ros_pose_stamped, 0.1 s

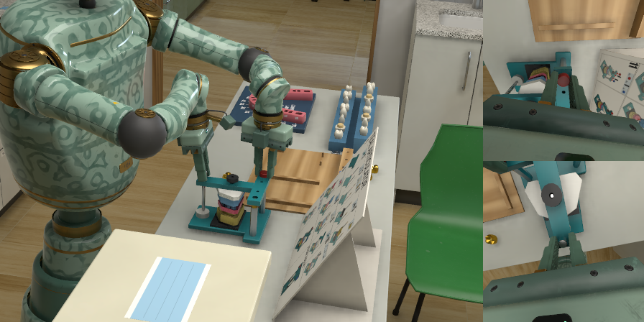R 356 0 128, 17 3 -98, 20 -98 0, 19. L 476 82 127, 1 -1 -100, 100 -6 1, 20. Base. Camera 1062 -1510 974, -34 83 -44, 92 40 4
right_pose: {position: {x: 0.3565, y: 0.0002, z: 0.1283}, orientation: {x: -0.991, y: -0.099, z: -0.088, w: 0.009}}
right_gripper: {position: 0.0189}
left_pose: {position: {x: 0.4764, y: 0.0820, z: 0.1273}, orientation: {x: 0.727, y: 0.687, z: 0.000, w: 0.004}}
left_gripper: {position: 0.0199}
base: {forward: 0.0000, left: 0.0000, turn_left: 0.000}

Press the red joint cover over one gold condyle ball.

right_pose: {position: {x: 0.3571, y: -0.0001, z: 0.1199}, orientation: {x: -0.991, y: -0.099, z: -0.087, w: 0.009}}
left_pose: {position: {x: 0.4761, y: 0.0820, z: 0.1189}, orientation: {x: 0.727, y: 0.686, z: -0.002, w: 0.002}}
left_gripper: {position: 0.0000}
base: {forward: 0.0000, left: -0.0001, turn_left: 0.000}
